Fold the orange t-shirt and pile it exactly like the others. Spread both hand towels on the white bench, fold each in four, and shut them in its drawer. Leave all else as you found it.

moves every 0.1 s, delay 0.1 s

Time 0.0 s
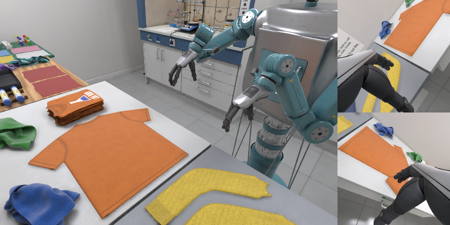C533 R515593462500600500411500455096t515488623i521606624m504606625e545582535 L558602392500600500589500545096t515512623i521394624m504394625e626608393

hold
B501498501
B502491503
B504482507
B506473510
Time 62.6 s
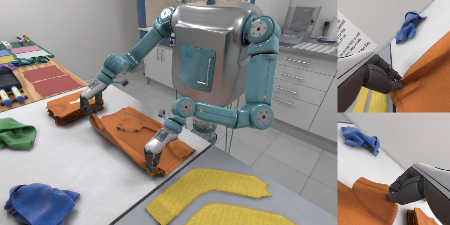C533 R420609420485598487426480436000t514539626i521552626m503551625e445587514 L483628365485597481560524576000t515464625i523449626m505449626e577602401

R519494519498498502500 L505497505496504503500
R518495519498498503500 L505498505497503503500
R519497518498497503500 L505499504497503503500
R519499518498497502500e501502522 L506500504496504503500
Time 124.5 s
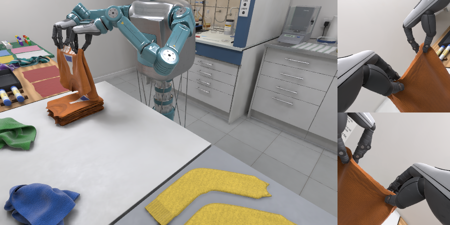C533 R371559489484589457462455420002t515534625i522552626m504551627e361541596 L397559470456589492584544532003t517467625i521449626m504449626e494568456

hold
hold
hold
hold
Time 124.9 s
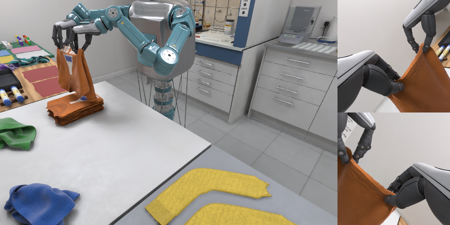C533 R371559489484589457462455420002t515534625i522552626m504551627e361541596 L397559470456589492584544532003t517467625i521449626m504449626e494568456

hold
hold
hold
hold
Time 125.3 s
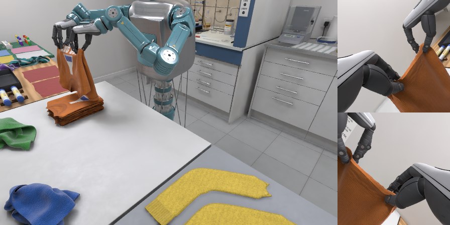C533 R371559489484589457462455420002t515534625i522552626m504551627e361541596 L397559470456589492584544532003t517467625i521449626m504449626e494568456

hold
hold
hold
hold
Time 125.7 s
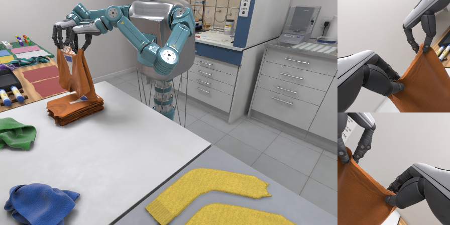C533 R371559489484589457462455420002t515534625i522552626m504551627e361541596 L397559470456589492584544532003t517467625i521449626m504449626e494568456

hold
hold
R496499496 L496499495
R492499493500501500500 L492499491500501500500
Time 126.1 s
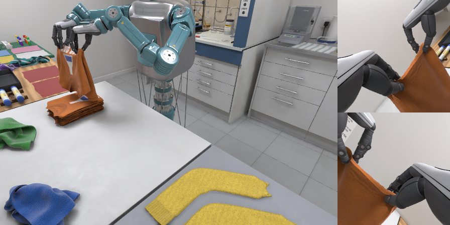C533 R371559489484589457462455420002t515534625i522552626m504551627e361541596 L397559470456589492584544532003t517467625i521449626m504449626e494568456

R490499490500502500500 L489499488500502500500
R491499490 L489499488
R490499489500502500500 L489499488500502500500
R489499489 L489499487
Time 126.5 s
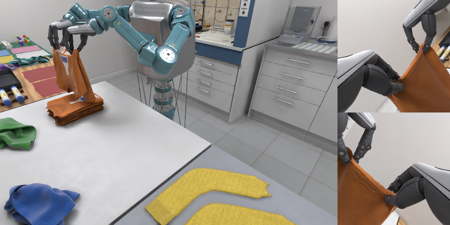C533 R368559485483589458460455420002t514534625i522552626m504551627e361541593 L393559466456589493584544531003t517467625i521449626m504449626e492567456

R489499488500502500500 L488499486500502500500
R488499488 L487499485
R487499487499502501500 L486499485500502500500
R486500486499502501500 L485499484500502500500
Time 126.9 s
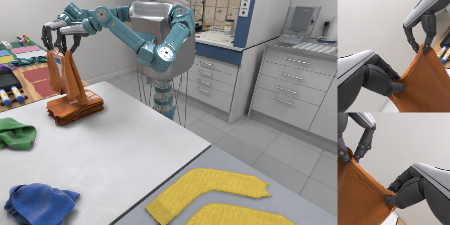C533 R363559480483589458458455421002t514534625i522552626m504551627e362541589 L388559460456589495585544529003t517467625i521449626m504449626e490565456

R485500485500503500500 L484500483500502501500
R485500484500503500500e504494487 L484500483499502501500
R485499484e505496485 L484500482499502500500
R484500484500502500500e505497487 L483500482500502500500
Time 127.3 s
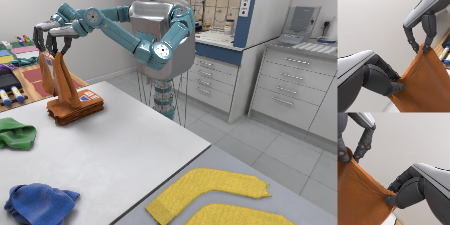C533 R357559474481589459456455423002t514534625i522552626m504551627e364540584 L381559454455589496586544526003t518467625i521449626m504449626e486563456

R483501482500502500500 L481500480500502500500
R481501480 L480501478
R480501479 L480501477500501501500
R480502480499502500500 L480502478500501501500
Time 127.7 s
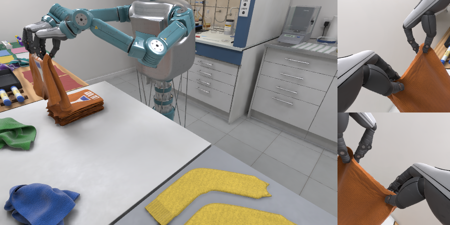C533 R349559466480589459454455424002t514534625i522552626m504551627e366539577 L373559445456590497587544524003t518467625i521449626m504449626e480558458

R481503481 L481503480
R483504483 L483503482499501500500
R487504487500501501500 L486504485
R491504490 L490504489
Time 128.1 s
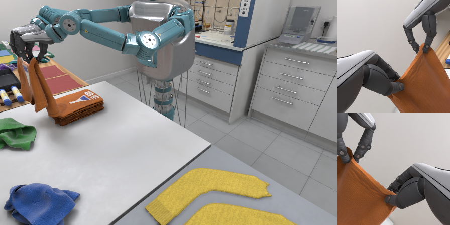C533 R341560458479589459453454424002t514534625i522552626m504551627e371539568 L365560437455589498587544522003t518467625i521449626m504449626e472552461

R494505494 L495505494
R498507498499501500500 L498506497499501501500
R501510501499501501500 L501509500
R502513502 L503513502499500501500
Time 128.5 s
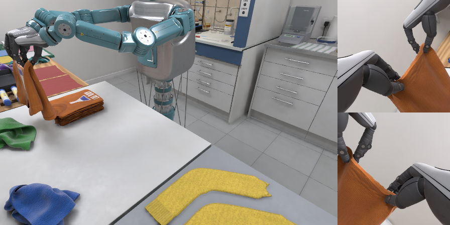C533 R339562455478589459452454425002t514534625i522552626m504551627e374540564 L362562434455589498587545521003t518467625i521449626m504449626e469550464

R504516504498500502500 L504516504499500502500
R504516505 L505516505499500502500
R503510504 L504511503
L502504501499500500500
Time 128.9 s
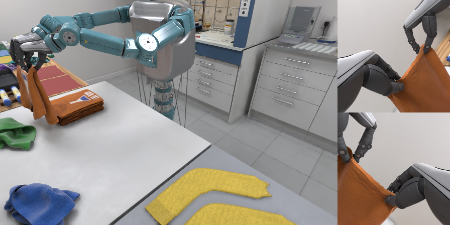C533 R340569457476587458453451426002t514534625i522552626m504551627e372544567 L363568435453588497586547520003t518467625i521449626m504449626e472557463

hold
hold
hold
hold
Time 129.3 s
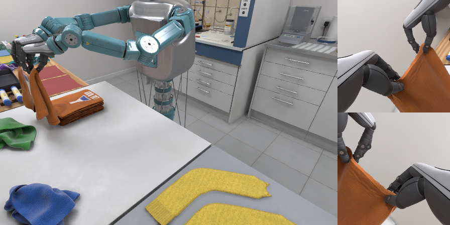C533 R340569457476587457453451426002t514534625i522552626m504551627e372545568 L364569435453588496586547520003t518467625i521449626m504449626e473558463

hold
hold
hold
hold
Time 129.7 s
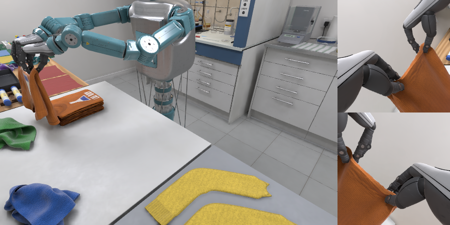C533 R340569457476587457453451426002t514534625i522552626m504551627e372545568 L364569435453588496586547520003t518467625i521449626m504449626e473558463

hold
hold
hold
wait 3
R504501505499500501500 L505501505
